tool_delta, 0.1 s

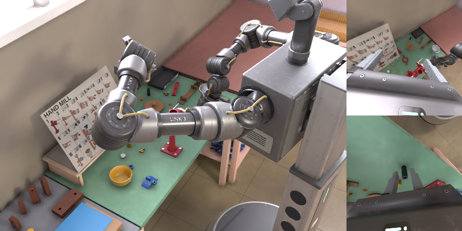R 125 1187 1338, -33 94 -9, 24 0 -97, 32. L -134 791 1162, -13 66 74, 99 0 17, 110. Base. Camera 1908, 0 65 76, 100 0 0

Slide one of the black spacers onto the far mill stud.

R499500505500500500500 L500500500 B500500500
